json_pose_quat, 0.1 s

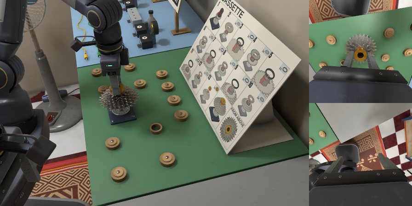R 373 -297 246, 0 0 -100, 0 -100 0, 110. L 411 188 108, -1 0 -100, -11 99 0, 40. Base. Camera 634 -540 665, -12 76 -64, 99 10 -7
{"right": {"position": [0.373, -0.297, 0.246], "rotation": [0.000, -1.000, 0.000, 0.001], "gripper": 0.110}, "left": {"position": [0.411, 0.188, 0.108], "rotation": [0.004, 0.057, -0.998, -0.001], "gripper": 0.040}, "base": [0.000, 0.000, 0.000]}

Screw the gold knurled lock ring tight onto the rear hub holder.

{"left": {"position": [0.411, 0.189, 0.107], "rotation": [-0.001, 0.123, -0.992, 0.003], "gripper": 0.056}}
